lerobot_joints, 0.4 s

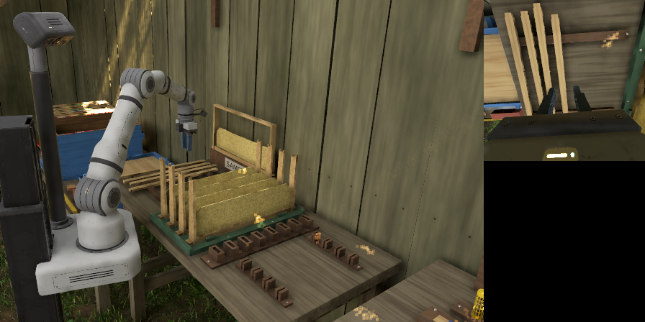R joints -50 34 80 0 67 33, 448 469 167, 0 0 -100, 30 -95 0, 35. Torso joints 400. Base. Camera 65 -1247 748, 33 88 -34, 94 -34 3
{"j1.pos": -50.5, "j2.pos": 33.6, "j3.pos": 79.8, "j4.pos": -0.3, "j5.pos": 66.6, "j6.pos": 33.0, "grip.pos": 32, "t1.pos": 400.5, "forward.pos": 0.0, "left.pos": 0.0, "turn_left.pos": 0.0}

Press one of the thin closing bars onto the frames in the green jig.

{"j1.pos": -51.2, "j2.pos": 34.6, "j3.pos": 78.2, "j4.pos": -0.1, "j5.pos": 67.0, "j6.pos": 33.6, "grip.pos": 32, "t1.pos": 400.5, "forward.pos": 0.0, "left.pos": 0.0, "turn_left.pos": 0.0}
